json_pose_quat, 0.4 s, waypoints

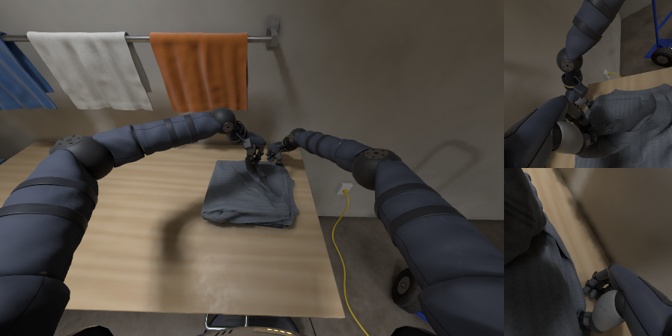R 734 -108 815, -2 -2 -100, 80 60 -3, 26, tips 14 25 125, 21 66 125, 4 66 125, -13 66 122, -27 68 109. L 600 -13 953, 0 0 -100, -56 83 0, 0, tips 15 -39 125, 20 -54 126, 5 -52 127, -13 -47 122, -27 -49 109. Base. Head 0 46. Camera 129 0 1395, 70 0 -72, 0 -100 0
{"right": {"position": [0.734, -0.108, 0.815], "rotation": [0.005, -0.448, -0.894, 0.012], "gripper": 0.026, "thumb": [0.014, 0.025, 0.125], "index": [0.021, 0.066, 0.125], "middle": [0.004, 0.066, 0.125], "ring": [-0.013, 0.066, 0.122], "little": [-0.027, 0.068, 0.109]}, "left": {"position": [0.600, -0.013, 0.953], "rotation": [0.002, -0.292, 0.956, 0.001], "gripper": 0.000, "thumb": [0.015, -0.039, 0.125], "index": [0.020, -0.054, 0.126], "middle": [0.005, -0.052, 0.127], "ring": [-0.013, -0.047, 0.122], "little": [-0.027, -0.049, 0.109]}, "base": [0.000, 0.000, 0.000], "head": [0.001, 0.801]}

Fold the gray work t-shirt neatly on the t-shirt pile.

{"right": {"position": [0.734, -0.108, 0.810], "rotation": [0.005, -0.447, -0.894, 0.011], "gripper": 0.015, "thumb": [0.015, 0.028, 0.125], "index": [0.021, 0.061, 0.125], "middle": [0.004, 0.058, 0.125], "ring": [-0.013, 0.059, 0.122], "little": [-0.027, 0.062, 0.109]}, "left": {"position": [0.601, -0.013, 0.953], "thumb": [0.019, -0.074, 0.108], "index": [0.019, -0.034, 0.118], "middle": [0.005, -0.039, 0.121], "ring": [-0.013, -0.046, 0.122]}}
